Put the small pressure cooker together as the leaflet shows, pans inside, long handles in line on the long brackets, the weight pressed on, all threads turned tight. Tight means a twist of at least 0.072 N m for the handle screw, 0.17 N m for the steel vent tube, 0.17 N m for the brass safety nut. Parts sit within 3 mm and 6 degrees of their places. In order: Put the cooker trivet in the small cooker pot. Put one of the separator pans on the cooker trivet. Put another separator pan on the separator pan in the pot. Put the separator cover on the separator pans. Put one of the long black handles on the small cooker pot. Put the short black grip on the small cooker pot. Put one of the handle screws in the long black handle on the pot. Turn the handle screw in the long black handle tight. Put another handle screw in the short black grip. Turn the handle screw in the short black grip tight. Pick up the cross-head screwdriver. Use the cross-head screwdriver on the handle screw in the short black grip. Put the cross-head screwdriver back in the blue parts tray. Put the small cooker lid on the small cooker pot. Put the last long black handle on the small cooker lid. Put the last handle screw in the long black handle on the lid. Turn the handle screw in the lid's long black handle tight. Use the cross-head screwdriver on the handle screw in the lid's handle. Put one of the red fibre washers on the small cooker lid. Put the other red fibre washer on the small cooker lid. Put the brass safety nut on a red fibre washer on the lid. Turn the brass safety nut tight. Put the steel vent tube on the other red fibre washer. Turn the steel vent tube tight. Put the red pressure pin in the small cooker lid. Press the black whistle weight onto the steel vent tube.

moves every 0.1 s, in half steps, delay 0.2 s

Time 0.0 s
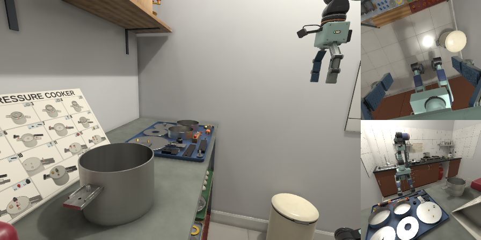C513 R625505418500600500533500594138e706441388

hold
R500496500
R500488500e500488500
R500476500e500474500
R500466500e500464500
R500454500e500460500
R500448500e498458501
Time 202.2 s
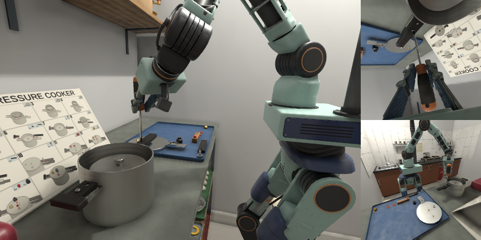C513 R474524391460556572413501451026e534427397

hold
R501500502500496500500
R501498502502494499500
R500490500502494499500
R500482500501494497500
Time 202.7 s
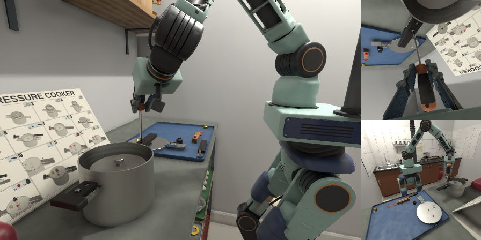C513 R474524391461556573412500453026e534426397

R500480500
R500484500
R500492500
R500496500501500502500
hold
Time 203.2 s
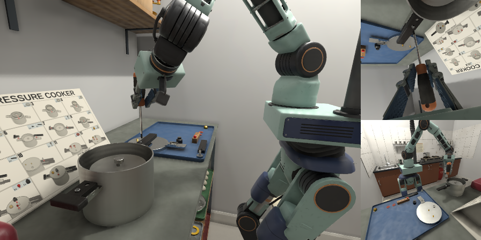C513 R474520392459557572414502450026e537424398

hold
R500494500500492500500
R500488500499482498500e519480521
R501488502499470498500
R502494503500462500500
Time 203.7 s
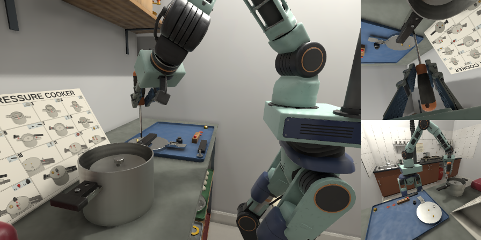C513 R474519391456556570416502446026e539421400

R504498502500466500500
R504498499500476500500
R500500500500488500500
R500500500
R500500500499498498500
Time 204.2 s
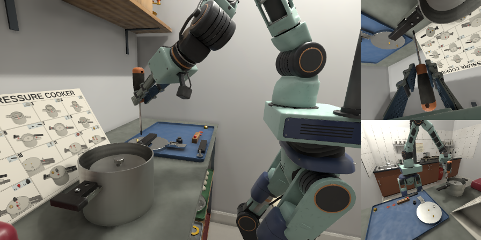C513 R475518392438556555434502425026e547414405

hold
hold
hold
R501506502
R501512502
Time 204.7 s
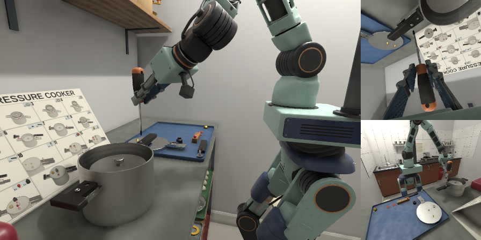C513 R475518392438557554435502424026e548414405

R501516502
R500514500
R500508500
R500504500
hold
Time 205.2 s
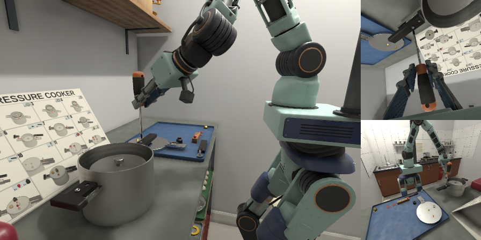C513 R475521392438557554435502424026e545415405

hold
hold
R502502499
R502504499
R500506500
R500508500
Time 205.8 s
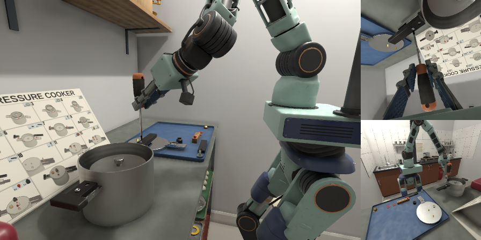C513 R475522392438557554435502424026e545416404

R500508500
R500508500
R500506500
R500500500500500500500
hold
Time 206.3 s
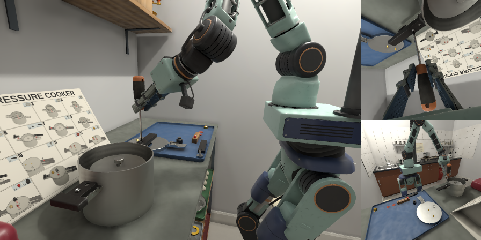C513 R475523392438556554435502424026e544417404

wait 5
R500502500500502500500
R499502498500512500500
R499502498500520500500
R499502498499524498500
R499502498500524500500
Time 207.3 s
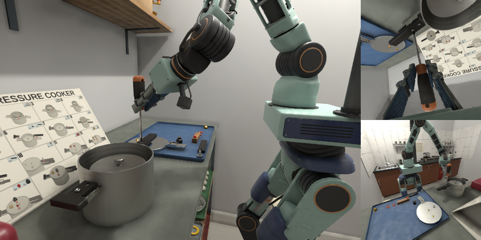C513 R475523392443556560429502430026e541419402

R499502498500524500500
R499502498500524500500
R498502501500524500500
R498502501500522500500
R500502500500514500500
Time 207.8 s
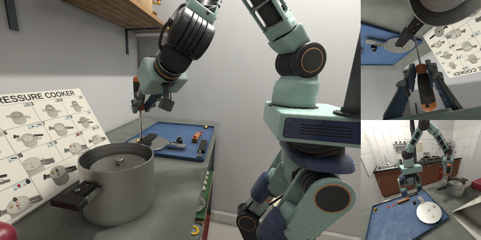C513 R474524391460557572413502451026e535425397

hold
hold
hold
R500500500499498498500
R500498500499494498500
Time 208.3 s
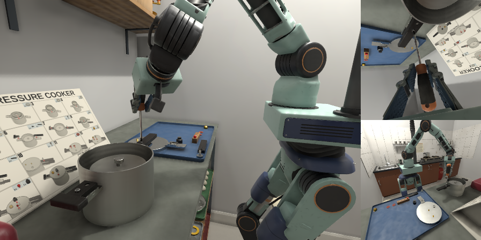C513 R474524391463557573411501454026e534427396

R500490500500492500500
R500480500502494499500
R500480500
R500486500
R500492500
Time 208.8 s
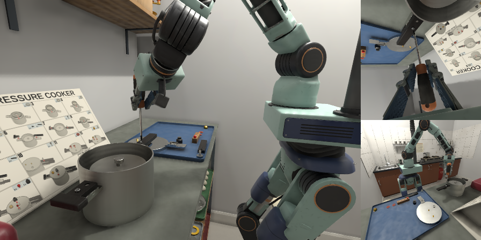C513 R474521391460557572413502450026e536424398

hold
R500498500
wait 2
R500500500498496501500
R500502500498492501500
R501504502500486500500
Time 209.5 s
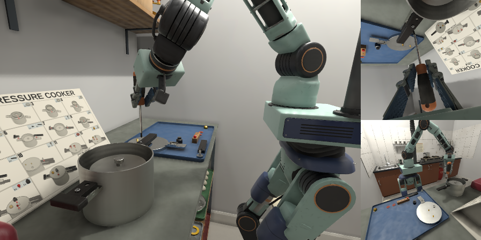C513 R474520391459557572414502450026e537423398

R503506501499484498500
R503506501499486498500
R501504502500490500500
hold
hold
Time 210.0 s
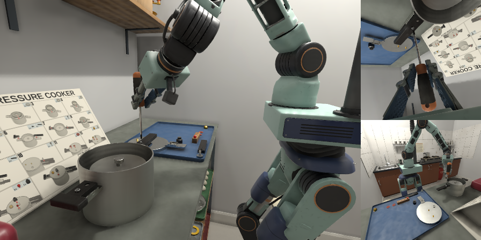C513 R475521392451557566420502439026e540420400

R500500500
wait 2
R502502499
R502504499
R502506499
R500508500
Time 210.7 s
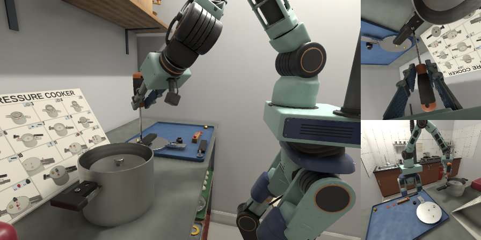C513 R475521392450557565421502439026e540420400

R500510500
R500508500e492506506
R500506500
hold
R500500500500500500500
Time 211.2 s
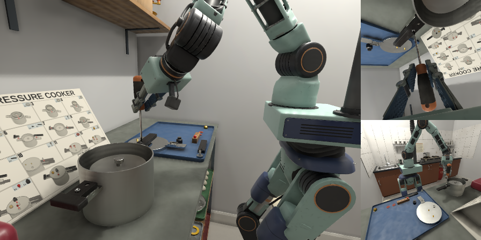C513 R475524392450557565421501439026e538422400

hold
hold
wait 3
R502500499499498498500
R502502499499500498500
R501502497499510498500
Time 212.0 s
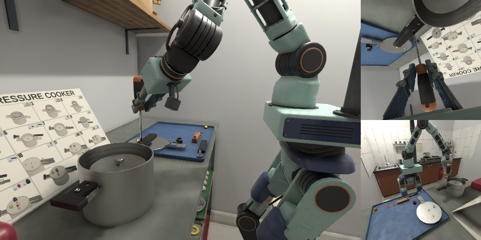C513 R475524392450557565421501438026e538422400

R498502497501520497500
R496502498502526499500
R498502501500526500500
R498502501498524501500
R498502501500524500500
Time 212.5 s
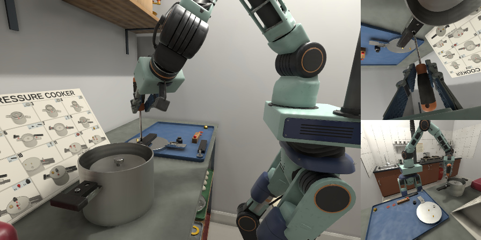C513 R474523391464557574411502455026e534427397

R497502499500524500500
R498502501500524500500
R498502501500516500500
R501502502
hold
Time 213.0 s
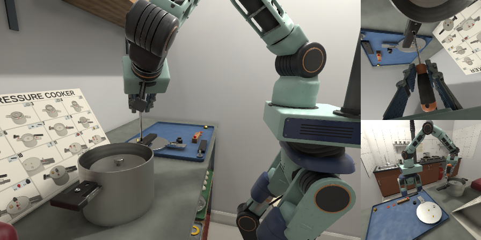C513 R473523391478557579404502472026e529433394

hold
R501502502499498498500
R501498502499494498500
R501490502500492500500
R501482502
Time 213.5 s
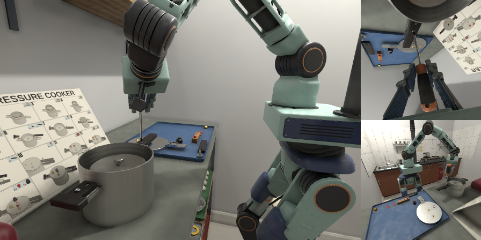C513 R474523391475558578405501469026e530432394

R500480500502498499500
R498486501
R500492500500500500500
R500496500
hold
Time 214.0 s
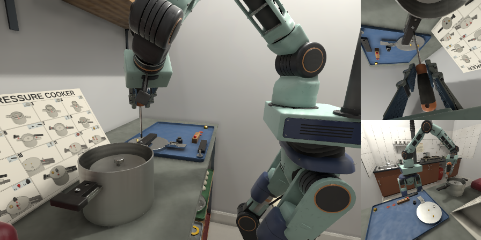C513 R474520391474557578405502467026e532429395

hold
hold
R498486494500496500500
R497474482500490500500
R491472445500470500500e517482496
R482476410500450500500
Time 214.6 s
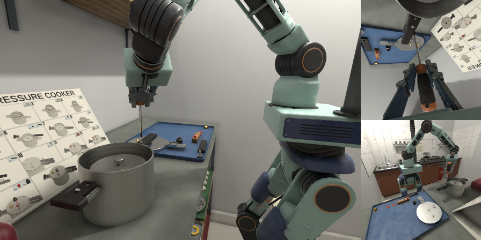C513 R473517389472558577407502464026e534427395

R479484393500442500500
R477494389498440501500
R476498388497438499500
R476500388499436498500e511490502
R475500391499436498500e506494508
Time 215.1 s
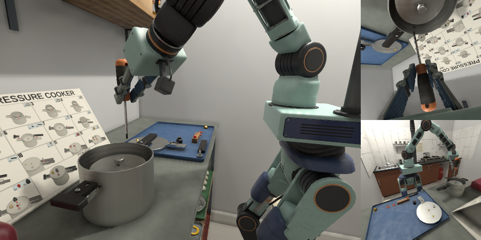C513 R468513364440558555433502426026e539423391

R475500391497438499500e505494511
R475504398497442499500e500496510
R478510408497448499500e494502509
R487518443497466499500e490508507
R496520476498484501500
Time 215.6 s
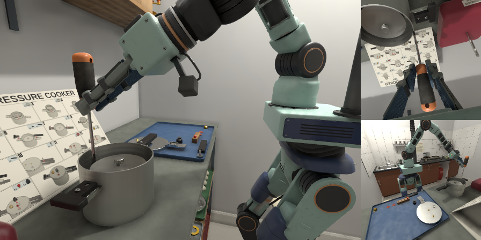C513 R461514335421559515484502401026e539423392

R498514494
R498508501
hold
hold
hold
